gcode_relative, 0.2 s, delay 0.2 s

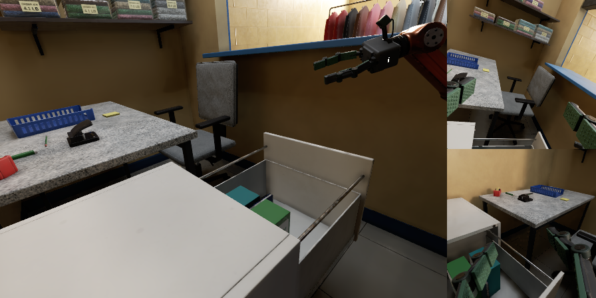R 609 -141 574, 70 66 -25, 71 -62 34, 87. L 470 271 803, 95 -29 -7, -29 -95 7, 138. Camera 272 553 648, 72 -57 -40, -65 -76 -9

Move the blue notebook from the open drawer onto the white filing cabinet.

T1 G91 G1 X6.3 Y19.6 Z-36.4 A-5.6 B4.4 C3.6 S48.7
